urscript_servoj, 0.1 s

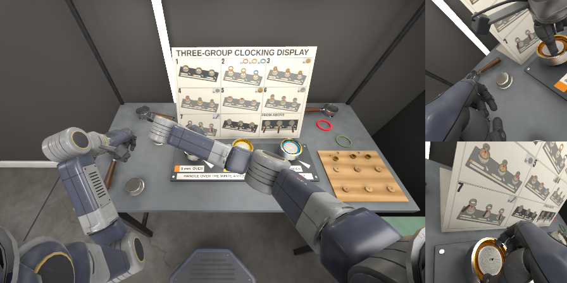R joints -22 57 -58 53 9 -99 100, 533 80 67, 0 0 -100, 77 -64 0, 34, tips 13 14 124, 15 81 126, 6 44 67, -10 41 60, -22 40 54. L joints 17 16 9 111 19 -95 -29, 457 293 121, 1 0 -100, -98 19 -1, 4, tips 18 -33 106, 18 -61 108, 7 -43 74, -10 -40 66, -21 -39 60. Torso joints 664. Base. Head 0 53. Camera 108 1 659, 60 0 -80, 0 -100 0
servoj([-0.3753, 0.9971, -1.0162, 0.9173, 0.1620, -1.7296, 1.7528]) # right
rq_move(166) # right
set_thumb([0.013, 0.014, 0.124]) # right
set_index([0.015, 0.081, 0.126]) # right
set_middle([0.006, 0.044, 0.067]) # right
set_ring([-0.010, 0.041, 0.060]) # right
set_little([-0.022, 0.040, 0.054]) # right
servoj([0.2909, 0.2751, 0.1533, 1.9418, 0.3322, -1.6616, -0.5146]) # left
rq_move(244) # left
set_thumb([0.018, -0.033, 0.106]) # left
set_index([0.018, -0.061, 0.108]) # left
set_middle([0.007, -0.043, 0.074]) # left
set_ring([-0.010, -0.040, 0.066]) # left
set_little([-0.021, -0.039, 0.060]) # left
set_torso([0.664])
set_base([0.000, 0.000, 0.0000])
set_head([0.0002, 0.9252])

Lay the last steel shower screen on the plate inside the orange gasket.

servoj([-0.3604, 1.0214, -1.0384, 0.9468, 0.1931, -1.7606, 1.7535]) # right
rq_move(153) # right
set_thumb([0.014, 0.010, 0.124]) # right
set_index([0.015, 0.083, 0.126]) # right
set_ring([-0.011, 0.042, 0.060]) # right
set_little([-0.021, 0.040, 0.054]) # right
servoj([0.2905, 0.2731, 0.1532, 1.9404, 0.3320, -1.6582, -0.5153]) # left
rq_move(243) # left
set_index([0.019, -0.061, 0.108]) # left
set_middle([0.007, -0.044, 0.073]) # left
set_torso([0.665])
set_base([0.000, 0.000, 0.0001])
